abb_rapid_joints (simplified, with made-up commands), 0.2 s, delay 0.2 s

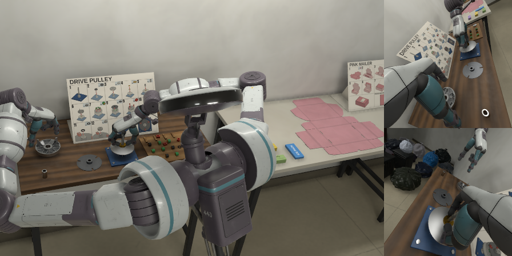R joints 119 52 -106 112 91 -36 -9, 671 -92 66, 1 5 -100, 42 91 5, 13, tips 24 34 134, 26 79 136, 9 55 86. L joints 86 42 -42 88 90 -85 -43, 784 217 153, 0 0 -100, -23 97 0, 73, tips 22 7 153, 21 -117 155, 8 -55 93. Torso joints 422. Camera -622 759 1326, 58 -57 -59, -62 -77 13
T_ROB_R: MoveAbsJ [118.9,52.2,-105.7,111.5,91.0,-36.2,-8.8], v10, fine, tool0;
T_ROB_R: g_MoveTo 12.6;
T_ROB_R: Set_thumb [24.4,34.1,133.6];
T_ROB_R: Set_index [25.9,79.5,136.4];
T_ROB_R: Set_middle [8.7,54.8,85.7];
T_ROB_L: MoveAbsJ [86.0,42.2,-41.8,87.6,89.6,-85.0,-42.6], v10, fine, tool0;
T_ROB_L: g_MoveTo 72.6;
T_ROB_L: Set_thumb [21.5,7.3,153.1];
T_ROB_L: Set_index [21.1,-116.8,155.3];
T_ROB_L: Set_middle [8.5,-54.6,93.0];
Set_torso [422.0];

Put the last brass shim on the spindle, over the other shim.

T_ROB_R: MoveAbsJ [118.9,52.2,-105.8,111.7,90.7,-36.1,-8.6], v10, fine, tool0;
T_ROB_R: g_MoveTo 19.1;
T_ROB_R: Set_thumb [24.4,28.2,133.5];
T_ROB_R: Set_index [24.9,85.4,136.2];
T_ROB_R: Set_middle [8.7,54.7,85.8];
T_ROB_L: MoveAbsJ [85.9,42.2,-41.8,87.7,89.6,-85.0,-42.5], v10, fine, tool0;
T_ROB_L: g_MoveTo 50.6;
T_ROB_L: Set_thumb [21.4,-9.8,153.3];
T_ROB_L: Set_index [21.3,-101.8,150.6];
T_ROB_L: Set_middle [8.4,-54.5,93.3];
